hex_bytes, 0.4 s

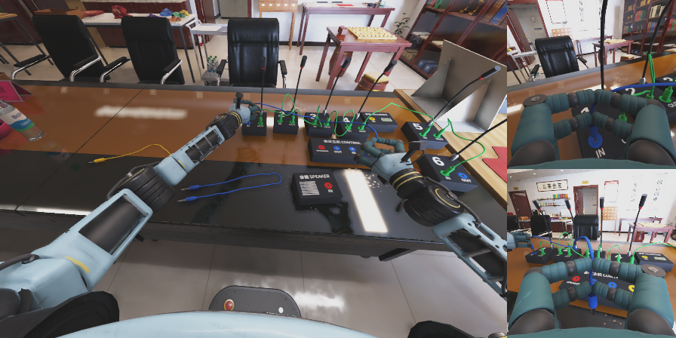R 345 336 387, -15 3 99, 99 0 15, 0, tips 19 -5 109, 19 7 108, -19 8 109, -19 -8 109. L -18 383 677, 39 13 91, 91 11 -40, 0, tips 19 8 107, 19 -3 107, -19 -5 110, -19 6 110. Base. Head 4 50. Camera 510, 0 77 64, 100 0 0

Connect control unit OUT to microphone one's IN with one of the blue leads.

800800800800800800FFF80080080080080080080080080080080080073C81382A800800800FFF800800800800800800800800800800800800800800800800800
